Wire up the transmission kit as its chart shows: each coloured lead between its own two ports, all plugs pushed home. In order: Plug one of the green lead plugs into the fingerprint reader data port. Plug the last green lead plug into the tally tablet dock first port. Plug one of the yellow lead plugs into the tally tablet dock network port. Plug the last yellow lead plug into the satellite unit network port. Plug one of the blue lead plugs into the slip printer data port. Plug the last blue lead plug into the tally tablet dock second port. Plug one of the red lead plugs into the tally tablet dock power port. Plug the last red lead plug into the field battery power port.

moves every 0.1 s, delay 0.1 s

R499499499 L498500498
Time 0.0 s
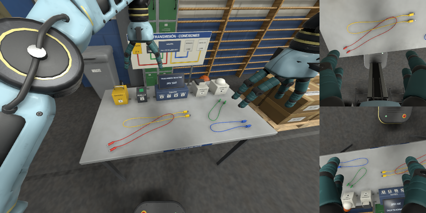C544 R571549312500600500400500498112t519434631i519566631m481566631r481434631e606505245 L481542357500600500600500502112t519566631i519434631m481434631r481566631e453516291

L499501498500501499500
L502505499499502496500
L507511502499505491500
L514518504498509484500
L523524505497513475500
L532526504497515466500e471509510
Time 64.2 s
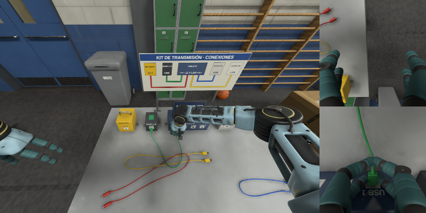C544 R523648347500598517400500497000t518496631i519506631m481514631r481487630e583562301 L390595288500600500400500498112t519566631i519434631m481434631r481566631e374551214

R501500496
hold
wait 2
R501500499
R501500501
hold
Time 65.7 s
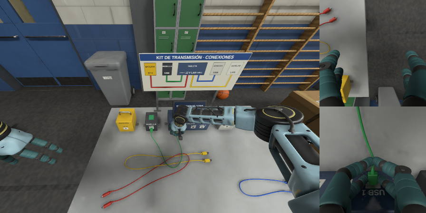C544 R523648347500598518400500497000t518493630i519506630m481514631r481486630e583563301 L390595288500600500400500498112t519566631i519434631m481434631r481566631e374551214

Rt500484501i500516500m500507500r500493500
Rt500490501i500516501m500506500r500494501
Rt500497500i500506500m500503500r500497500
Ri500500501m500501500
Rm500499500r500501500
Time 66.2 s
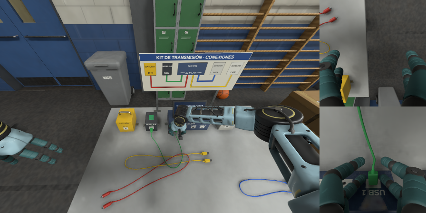C544 R523648347500598517400500497026t518479631i519522631m481521631r481479631e583563300 L390595288500600500400500498112t519566631i519434631m481434631r481566631e374551214

hold
R501497499i500499500
R501492497
R501484495
R501475492
R501474492
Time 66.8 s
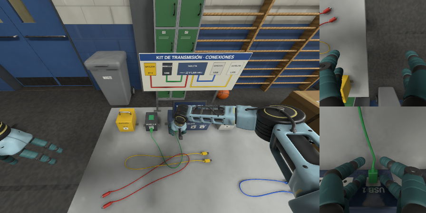C544 R523645346500598517400500497024t518479631i519520631m481520631r481480631e585561300 L390595288500600500400500498112t519566631i519434631m481434631r481566631e374551214

R501482494
R501492496
hold
hold
hold
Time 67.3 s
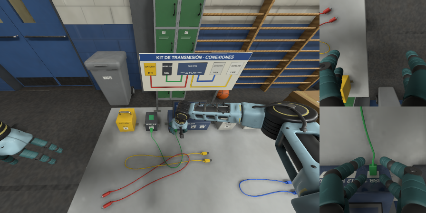C544 R524639345500598517400500497024t518479631i519520631m481520631r481480631e586559300 L390595288500600500400500498112t519566631i519434631m481434631r481566631e374551214

R505498495500506499500t500505500i500494500m500496500r500505500
R509497490499513498500
R515497484498522496500t500505500m500496500e503495499
R519496480496529495500t500503499i500495498m500496499r500504499e503494499
R522497478495533494500t500509497i500485494m500485495r500514495
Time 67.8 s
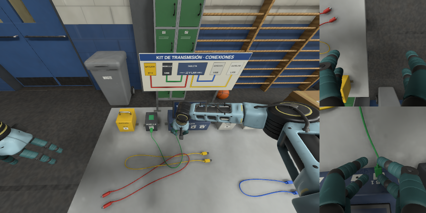C544 R527639341506599515402504517013t518485631i519514631m481516631r481485631e588557299 L390595288500600500400500498112t519566631i519434631m481434631r481566631e374551214

R524497478494534494500t500503499i500495498m500496499r500504499
R525498478493535494500t500507498i500490496m500490496r500510496
R525498478492535495500t500496502i500508503m500506503r500494503
R526499479492535496500
R526500479492535496500
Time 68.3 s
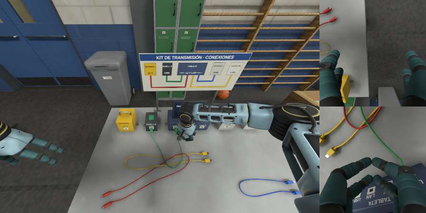C544 R539638331518598498425515564008t518487631i519512630m481512631r481488631e591558297 L390595288500600500400500498112t519566631i519434631m481434631r481566631e374551214

R527501480491535497500m500503501e513501492
R527502480491535498500r500498500
R529504481491535499500
R529508481491534500500
R528512482492532500500
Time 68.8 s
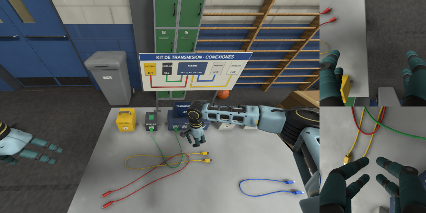C544 R550639323514596477465526590011t518486631i519514631m481514631r481486631e598558292 L390594288500600500400500498112t519566631i519434631m481434631r481566631e374551214

R526514484493529501500
R521514486494523501500
R516511490496517501500
R509507493497510501500
hold
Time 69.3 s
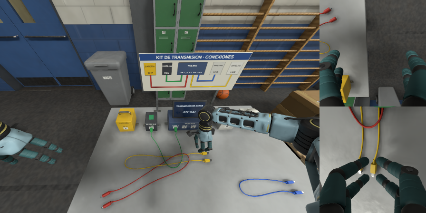C544 R556644319505595468490532594011t518486631i519514631m481514631r481486631e604561287 L390594288500600500400500498112t519566631i519434631m481434631r481566631e374551214

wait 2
R501500499
hold
R501506500501500500500
R500518501
R500525502501500501500e493507505
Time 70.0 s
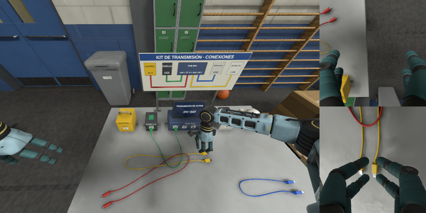C544 R557646319504595468491532594011t518486631i519514631m481514631r481486631e604562287 L390594288500600500400500498112t519566631i519434631m481434631r481566631e374551214

R500524501502500501500
R501517499501501501500
R501509495498501500500
R502504491
R502504489500500500500
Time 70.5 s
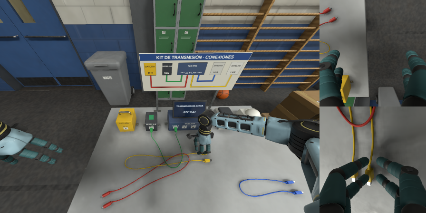C544 R557652319504594467491533594012t518486631i519514631m481514631r481484631e602565289 L390595288500600500400500498112t519566631i519434631m481434631r481566631e374551214

R502503489506500501500r500502500
R502503489512500502500r500502500
R502503490517500502500
R502503492519500502500r500504500
R501503493519500501500r500504500
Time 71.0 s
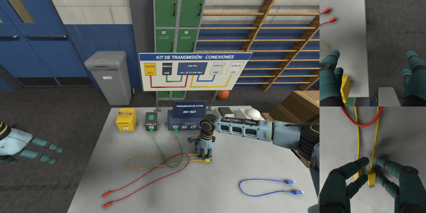C544 R557653315503598479491521597012t518486631i519514631m481514631r481484631e608563282 L390594288500600500400500498112t519566631i519434631m481434631r481566631e374551214

R500505494518499499500r500504500
R500506495515499498500
Rr500504499
R500504497504500499500i500501501
R500504499501500499500i500501501
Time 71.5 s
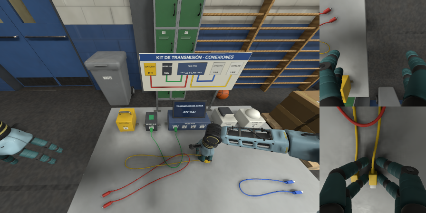C544 R557654314504600500490500600011t518487630i519514630m481516631r481486632e612563278 L390595288500600500400500498112t519566631i519434631m481434631r481566631e374551215

hold
Rt500498501i500501501m500497499
Rt500503501i500497501m500498499
Ri500496501m500499500r500502500
R501505499t500504500
Rt500505500i500495500
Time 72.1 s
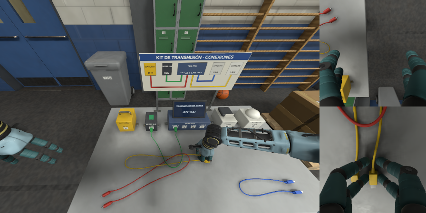C544 R557654314504600501490500600007t518489631i519512631m481516632r481486632e612563278 L390595288500600500400500498112t519566631i519434631m481434631r481566631e374551215

Rt500505500i500495500
Rt500504500i500495500
Rt500505500i500495500
Ri500494500
Rt500506500r500501499
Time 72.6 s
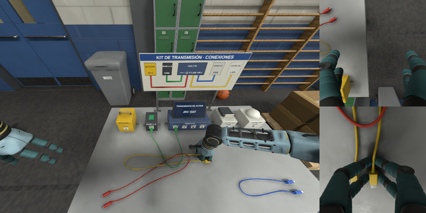C544 R557654314503600501490499600001t518493632i519510632m481516632r481486632e612563278 L390595288500600500400500498112t519566631i519434631m481434631r481566631e374551215

Rt500507499i500493499
Rt500507496i500489495m500490496r500510496
Rt500517490i500473485m500474488r500527487
Rt501526482i500461472m500462476r500538475
Rt500528481i500459469m500459472r500540471
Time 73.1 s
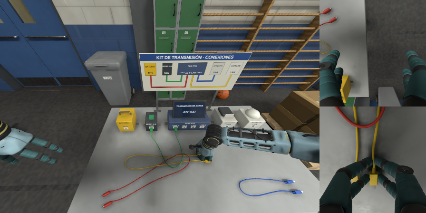C544 R557654314503600501490499600000t518495631i519508631m481515631r481489631e612563278 L390595288500600500400500498112t519566631i519434631m481434631r481566631e374551214

R502503498
R502494498
R501482499499498499500i500462471
R499467503500491499500
R497458506500481500500e504481498
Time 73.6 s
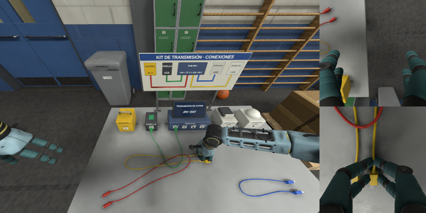C544 R557650314504600501488500599000t518496630i519507631m481515631r481489631e613561276 L390594288500600500400500498112t519566631i519434631m481434631r481566631e374551214

R496462509500472500500
R496472511500467500500
R497482513500464500500
R497489514499463500500
R498493514499463500500
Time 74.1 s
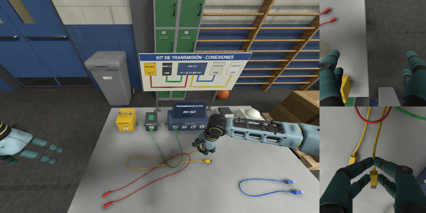C544 R555639318503600503450499587000t518496630i519507631m481515631r481489631e613557277 L390595288500600500400500498112t519566631i519434631m481434631r481566631e374551214

R498496514499463500500
R498499515500464501500
R498501515500464501500e493498509
R499504516500463501500e493499509
R499506516500463500500e491500511
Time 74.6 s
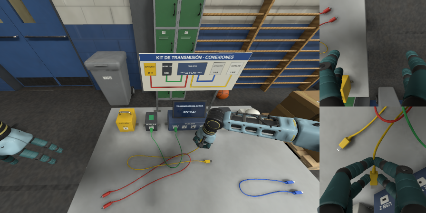C544 R554638324501600502413500550000t518496630i519507631m481515631r481489631e611556281 L390595288500600500400500498112t519566631i519434631m481434631r481566631e374551214

R500509519500463500500e489501513
R499512522500465500500
R500514527500472501500
R500515529500480500500
R500513527
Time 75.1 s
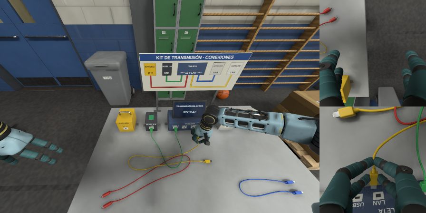C544 R554643334500600502400500504000t518496630i519507631m481515631r481489631e605557286 L390595288500600500400500498112t519566631i519434631m481434631r481566631e374551214

R500510521501495500500
R500505513
hold
hold
hold
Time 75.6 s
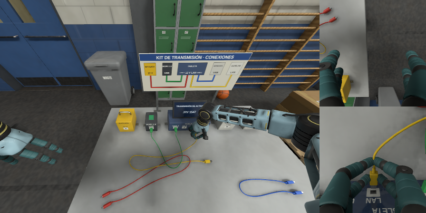C544 R553646341500600502400500498000t518496630i519506630m481515631r481489631e602559289 L390595288500600500400500498112t519566631i519434631m481434631r481566631e374551214

hold
R501500500
R501501502501499500500
R502501504501498501500
R502501506
R501500506
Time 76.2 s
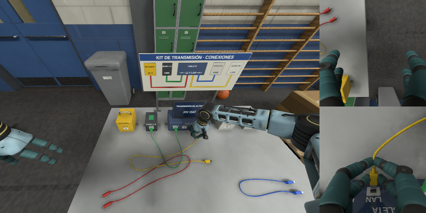C544 R554646342499600503400499496000t518496630i519506630m481515631r481489631e602559289 L390595288500600500400500498112t519566631i519434631m481434631r481566631e374551214

R501500507
R500500507
R500500507
R500500507
R501500506501500500500
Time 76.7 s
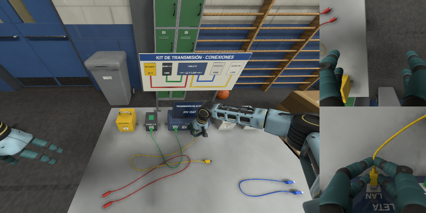C544 R554647346499600503400499496000t518496630i519506630m481515631r481489631e600560291 L390595288500600500400500498112t519566631i519434631m481434631r481566631e374551214

R501500507
R501500509
R500500509
R500500510
R500500511
